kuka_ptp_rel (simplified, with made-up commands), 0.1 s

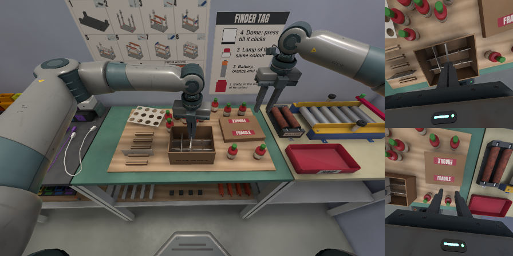R joints 92 49 -82 103 -86 99 -126, 601 -290 211, 0 0 -100, 0 -100 0, 38. L joints 90 18 -92 107 89 -88 84, 529 1 127, 0 0 -100, -10 -99 0, 1. Torso joints 686. Base. Head 0 48. Camera 135 -2 609, 67 0 -74, 0 -100 0

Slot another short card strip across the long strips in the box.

L: PTP_REL {A1 -0.70, A2 0.06, A3 -0.45, A4 -0.17, A5 -0.78, A6 0.42, A7 0.18}
L: GRIP(0.4)
